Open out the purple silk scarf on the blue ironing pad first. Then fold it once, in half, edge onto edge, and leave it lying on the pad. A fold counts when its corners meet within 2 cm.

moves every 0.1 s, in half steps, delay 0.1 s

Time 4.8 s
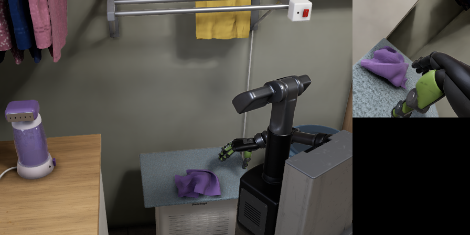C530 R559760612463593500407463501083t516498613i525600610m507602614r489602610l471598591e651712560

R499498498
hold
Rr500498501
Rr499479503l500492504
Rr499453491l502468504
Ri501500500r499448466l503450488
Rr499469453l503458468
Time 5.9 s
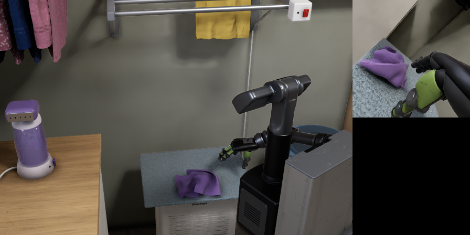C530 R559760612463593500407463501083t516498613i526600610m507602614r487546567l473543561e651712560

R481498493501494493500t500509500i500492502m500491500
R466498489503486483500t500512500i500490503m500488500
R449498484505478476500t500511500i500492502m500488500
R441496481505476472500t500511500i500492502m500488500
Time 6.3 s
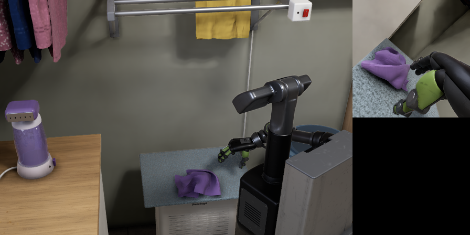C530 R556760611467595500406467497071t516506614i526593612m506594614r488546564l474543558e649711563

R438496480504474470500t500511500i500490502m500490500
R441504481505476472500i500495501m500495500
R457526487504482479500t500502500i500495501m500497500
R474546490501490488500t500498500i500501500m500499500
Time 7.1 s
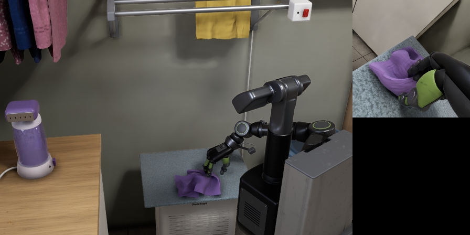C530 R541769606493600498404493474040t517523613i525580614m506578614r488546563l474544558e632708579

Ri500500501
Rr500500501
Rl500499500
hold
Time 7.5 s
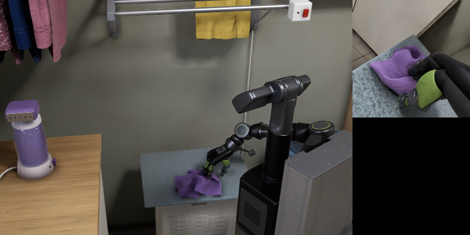C530 R541770606493600498404493474043t516520613i526580614m506580614r488546563l474544558e632708579

hold
Rt500503500i500496500m500497500
Rt500504500i500494500m500495500
Rt500504500i500494500
Rt500503501i500495500m500496501
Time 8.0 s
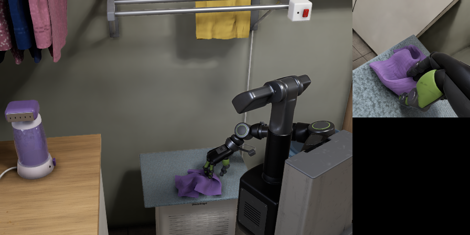C530 R541770606493600498404492474036t516523613i525574614m506577614r488546564l474543558e632708579

Rt500503500i500495499m500496500
Rt500504500i500495499m500495500
Rt500505500i500497500m500494500
Ri500501500
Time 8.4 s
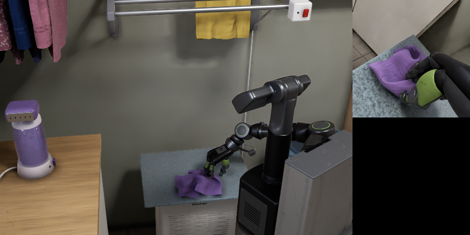C530 R541770606493600498404492474027t516526613i525567613m506571614r488546564l474543558e632708579

Rt500504500i500501500m500495500
Rt500505500i500499500m500494500
Rt500505500i500501501m500494500
Rt500505500i500500501m500494500
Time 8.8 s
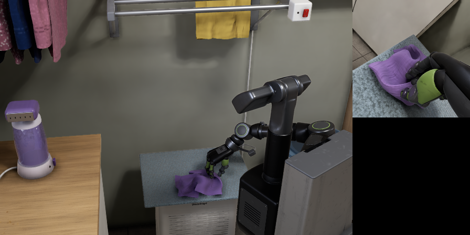C530 R541770606493600498404492474020t516531613i525568613m506566615r488546564l474543558e632708579

Rt500505500i500496500m500494500
Rt500505500m500494499
Rt500505500i500499500m500494499
Rt500505500i500499500m500494500
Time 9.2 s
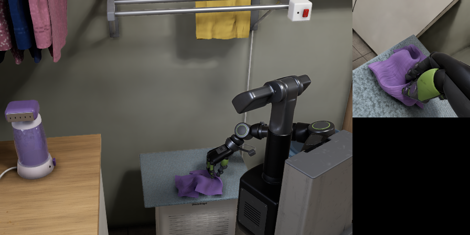C530 R541770606493600498404492474008t516537613i525565613m506558614r488546564l474543558e632708579

Rt500505500i500497500
Rt500505500m500495500
Rt500505499i500496499
Rt500506498
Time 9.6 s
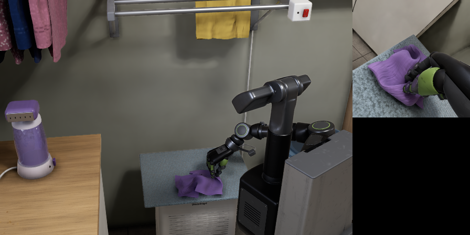C530 R541770606493600498404492474000t516542614i525562613m507553615r488546564l474543558e632708579

Rt500506498
hold
R500496500t500504499
R507486506500502500500
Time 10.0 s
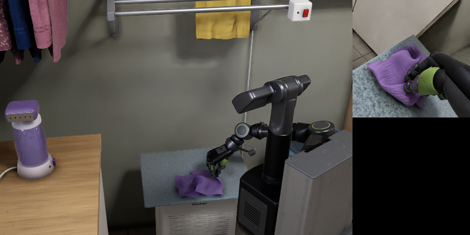C530 R541770606493600498404492474000t516544613i525560612m507553616r488546564l474543558e632708579

R519472513499504498500i500504501
R537458523499508498500t500501500
R551454534500510500500t502516494i499496499m499490495r500500498l500501499
R566468545501512502500t505531484i498487496m497483490l500500498
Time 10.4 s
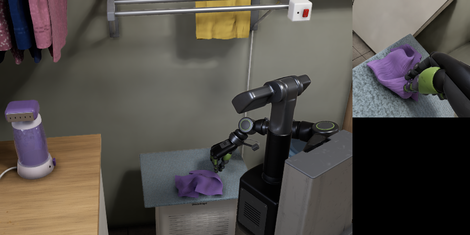C530 R546764610493600498403493478000t516544613i525563613m507553615r488546564l474543558e634707577

R577486549501514502500t507539475i498482494m498482487r500500497l501500498
R580498552498514501500t504527484i499489496m499488491l501500498
R580500552498514501500t502517491i499494498m499494495r500500498l501500498
R580500552501514502500t501508496i498499500m499500500r500500498l500500498
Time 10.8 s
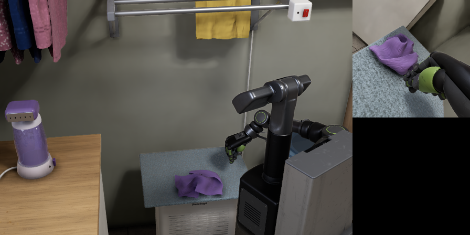C530 R560762619492600499401491486000t518552610i527558612m506547612r488546561l475544556e641708572

R577500549501512502500t499500500i499502501m499504502r500500498l500500498
R565498541500510500500t498497501i500503501m499505503r500500498l500500498
R546498530500508500500m500504502r500500498
R527498516500506500500t498497500r500501499l500501499
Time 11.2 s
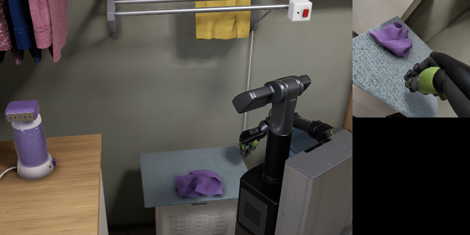C530 R576762629490599499401490495000t518551611i526562613m505550613r488546559l475544553e644709569

Rl499501500
hold
Rt499497501r500500501l500500501
Rt499498501m499503502
R486498489500496500500t498493502i500502501m499507503l500500501
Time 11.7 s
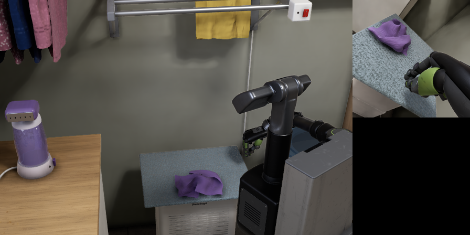C530 R578762631490599500401490497000t518551610i527562613m505549613r488547558l474545553e644709569

R467498475502492499500t497478504i500512501m499520504r500500502l500500501
R452496467501488497500t498465503i500523500m500536503r500500504l500500501
R448496462501486497500t499467501i499522500m501533500r500500504l500499504
R448496462499486498500t500477499i500518499m502519498r500500503
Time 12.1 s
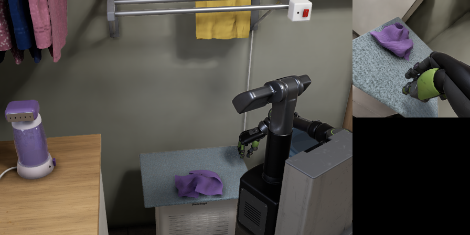C530 R573762627491600500401491492021t516532614i526571614m504569617r488547560l474545554e644709569

R450498461501486497500t500489499i500510499m501508498
R450498461501486497500
R447496460501486497500m501501499
R448496462500486500500t501500500
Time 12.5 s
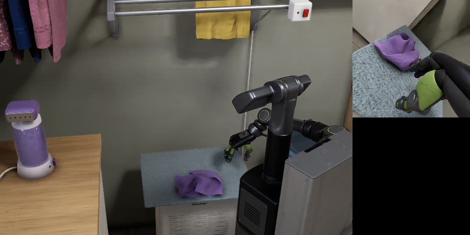C530 R563761619493600499402493482061t516511613i526588613m505589615r488547563l474544558e641708572

R448496462500486500500t500501500
R450498461499486498500
R450496461501486497500
R450504461501486497500
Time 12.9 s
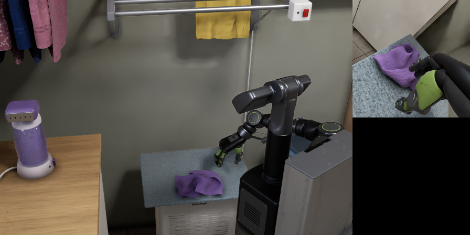C530 R553761612494600498404494473061t516511613i526589613m506589614r488547563l474544558e637707575

R453514464502488499500e475502518
R464536473500490500500e477510517
R480558485
R493564494
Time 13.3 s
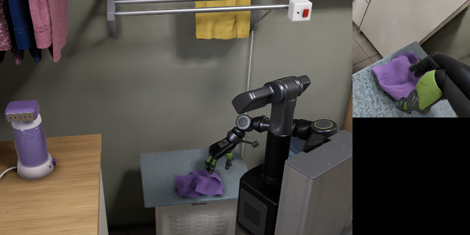C530 R544763605495600499406495465061t516511613i526589613m506589614r488547563l474544558e632707578

R499558498
R500536500
hold
hold
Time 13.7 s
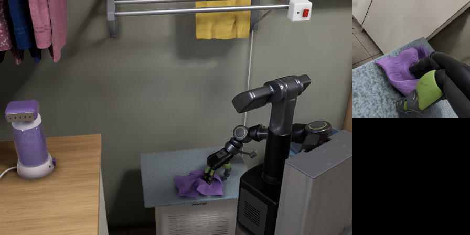C530 R543776604495600498407495463061t516511613i526589613m506589614r488547563l474544558e630709580

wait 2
Rt500501500i500499500
Rt500506501i499495501m500495500
Ri500496501
Rt500505500m500495500
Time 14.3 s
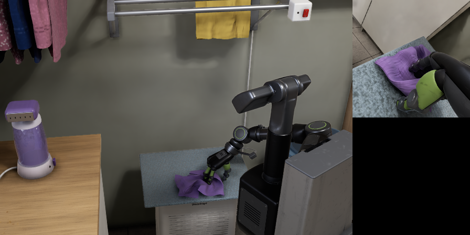C530 R542776604495600498407495464056t516514613i526586613m506586614r488547563l474544558e630709580

Rt500504500i500496501m500495500
Rt500504500i500495501m500495500
Rt500504500i500495500m500495500
Rt500504500i500496500m500495500
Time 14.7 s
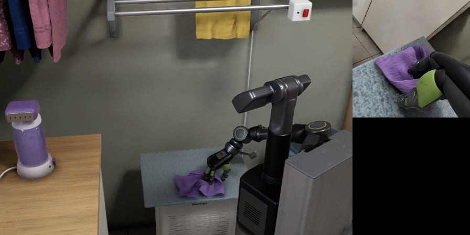C530 R542776604495600498407495464046t516519614i526582614m506581615r488547563l474544558e630709580

Rt500505500i500494500m500495500
Rt500505500i500494500m500494500
Rt500505500i500494500m500494500
Rt500505500i500495500m500494500
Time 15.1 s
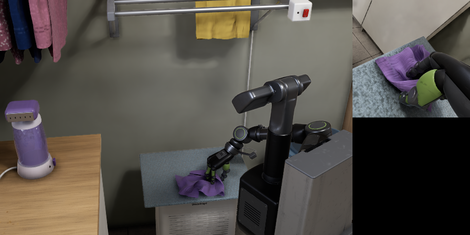C530 R542776604495600498407495464032t516525614i526571614m506574615r488547563l474544558e630709580

Rt500505500i500495500m500494500
Rt500506500i500496500m500494500
Rt500506500i500495500m500494500
Rt500506499i500496499m500494499
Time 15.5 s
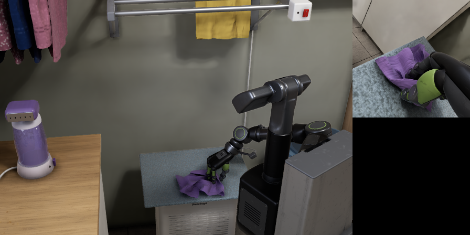C530 R542776604495600498407495464021t516530614i526566613m506568615r488547563l474544558e630709580

Rt500506499i500496499m500494499
Rt500505500i500499500m500494500
Rt500504500
Rt500504500i500499500m500495500
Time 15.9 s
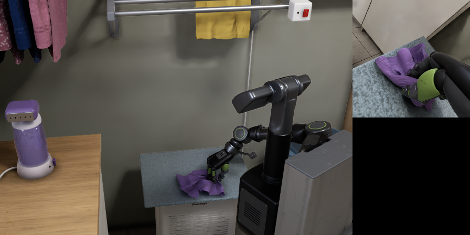C530 R542776604495600498407495464008t516537613i526562613m506561615r488547563l474544558e630709580

Rt500505500i500497499m500494499
Rt500505500i500496499m500494499
Rt500506499m500494499
Rm500494500
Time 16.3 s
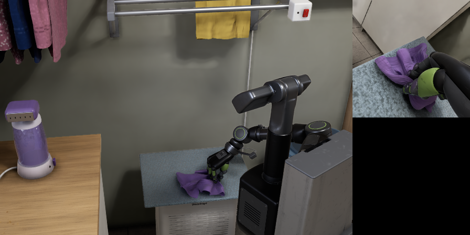C530 R542776604495600498407495464002t516540614i526559612m507557615r488547563l474544558e630709580

Rt500504499i500497499m500494499
Rt500503499m500497498
hold
hold
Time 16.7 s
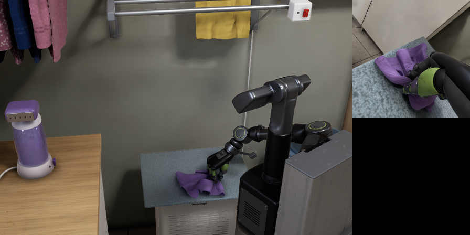C530 R542776604495600498407495464001t516539614i526557611m507555616r488547563l474544558e630709580

Rt500502499
hold
Ri500502500
Rt502519494i499496499m498491496r500500499l500500499
Rt505533484i497489496m497484491r500500498l500500498
Rt507541475i496483493m497479487l501500498
